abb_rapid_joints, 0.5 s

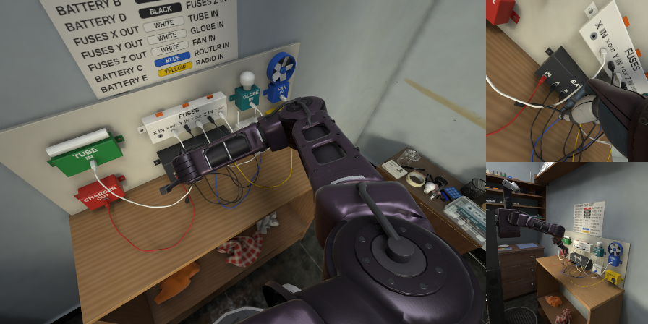R joints 73 42 -103 104 31 -77 89, 515 -177 938, -4 -17 -98, 97 -24 0, 0, tips 12 35 105, 14 43 105, 6 37 57, -8 34 51, -18 33 46. Torso joints 784. Base. Head -37 50. Camera 112 -49 1500, 51 -38 -77, -60 -80 0
MoveAbsJ [72.6,41.8,-103.0,104.0,31.0,-76.8,89.3], vmax, fine, tool0;
g_MoveTo 0.0;
Set_thumb [12.1,35.2,105.0];
Set_index [14.0,42.5,105.3];
Set_middle [5.5,36.8,56.5];
Set_ring [-8.4,34.1,51.3];
Set_little [-17.9,33.3,46.0];
Set_torso [783.5];
Set_base [0.0,0.0,0.0];
Set_head [-37.1,50.4];

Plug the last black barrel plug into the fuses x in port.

MoveAbsJ [73.9,41.7,-103.9,104.4,32.1,-77.1,89.5], vmax, fine, tool0;
Set_thumb [13.8,49.2,99.7];
Set_index [16.7,29.8,99.9];
Set_middle [5.5,37.8,52.9];
Set_ring [-8.4,35.1,48.0];
Set_little [-18.1,34.6,42.9];
Set_torso [782.5];
